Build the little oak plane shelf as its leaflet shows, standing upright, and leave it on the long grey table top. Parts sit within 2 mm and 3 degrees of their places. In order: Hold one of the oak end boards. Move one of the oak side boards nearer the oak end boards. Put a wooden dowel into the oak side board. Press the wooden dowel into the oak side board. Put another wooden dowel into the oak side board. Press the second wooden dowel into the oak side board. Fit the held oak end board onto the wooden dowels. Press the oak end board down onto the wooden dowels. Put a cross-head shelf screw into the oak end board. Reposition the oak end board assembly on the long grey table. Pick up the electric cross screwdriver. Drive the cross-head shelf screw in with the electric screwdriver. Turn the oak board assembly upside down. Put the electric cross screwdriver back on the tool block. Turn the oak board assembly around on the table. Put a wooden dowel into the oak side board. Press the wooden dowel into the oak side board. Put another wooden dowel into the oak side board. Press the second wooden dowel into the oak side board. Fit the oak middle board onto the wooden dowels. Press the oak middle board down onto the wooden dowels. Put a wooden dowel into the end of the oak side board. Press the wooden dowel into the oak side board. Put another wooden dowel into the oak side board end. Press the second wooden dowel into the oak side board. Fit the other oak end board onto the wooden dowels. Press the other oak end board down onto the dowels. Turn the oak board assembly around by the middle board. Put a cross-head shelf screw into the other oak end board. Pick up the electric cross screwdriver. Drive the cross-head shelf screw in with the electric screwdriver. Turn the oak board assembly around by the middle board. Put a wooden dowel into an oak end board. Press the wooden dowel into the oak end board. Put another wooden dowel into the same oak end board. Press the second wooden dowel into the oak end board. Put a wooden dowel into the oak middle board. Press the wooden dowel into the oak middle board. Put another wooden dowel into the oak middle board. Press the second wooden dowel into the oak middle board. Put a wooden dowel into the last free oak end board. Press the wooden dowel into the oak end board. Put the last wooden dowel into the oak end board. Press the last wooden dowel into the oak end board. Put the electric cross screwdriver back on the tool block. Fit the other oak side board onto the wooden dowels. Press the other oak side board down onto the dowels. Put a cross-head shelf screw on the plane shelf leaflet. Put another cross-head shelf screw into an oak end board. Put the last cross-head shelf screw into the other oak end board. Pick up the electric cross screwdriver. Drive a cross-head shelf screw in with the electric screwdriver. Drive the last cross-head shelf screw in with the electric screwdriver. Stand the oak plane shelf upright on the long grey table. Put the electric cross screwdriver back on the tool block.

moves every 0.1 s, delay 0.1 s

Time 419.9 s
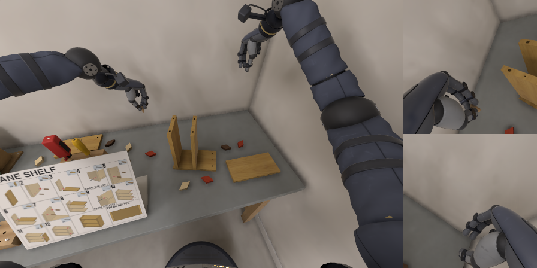C547 R542556390500600500476500597021t515529625i524564625m506565626r490540566l478539560e583553312 L443585366500600500453500412000t515460624i524444625m506447625r491459564l479461558e382528283 E500547

L552499516501497500500
L552501515501497500500e540490528
L552502514501497500500e543490526
L552502513501496500500e545493524
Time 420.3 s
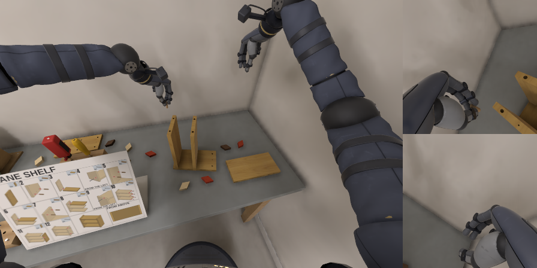C547 R542556390500600500476500597021t515529625i524564625m506565626r490540566l478539560e583553311 L466585373500600500458500409000t515460624i524444625m506447625r491459564l479461558e398523297 E500547

L552504512500495500500e546497522
L552506512500495500500e548501520
L550514511501492500500e550504518
L546523509501489500500
